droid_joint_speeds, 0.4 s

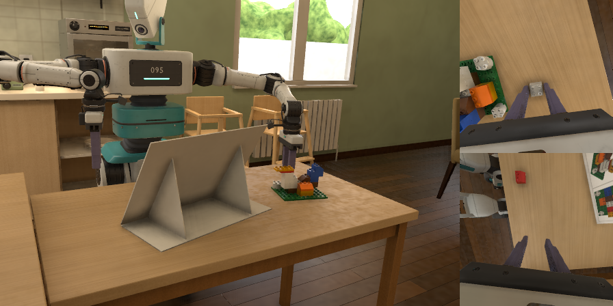R joints 98 67 -99 128 -89 86 -16, 353 -266 119, 0 0 -100, 97 -22 0, 46. L joints 66 73 -80 96 -98 78 -82, 426 435 18, 0 0 -100, -97 26 0, 41. Torso joints 276. Base. Camera 1598 -479 482, -84 47 -26, 48 88 4

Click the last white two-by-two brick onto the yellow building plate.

[0.00, 0.00, 0.00, 0.00, 0.00, 0.00, 0.00, 0.64, 0.03, 0.00, 0.02, 0.01, 0.01, 0.05, 0.00, 1.00, 0.000, 0.000, 0.000, 0.000]
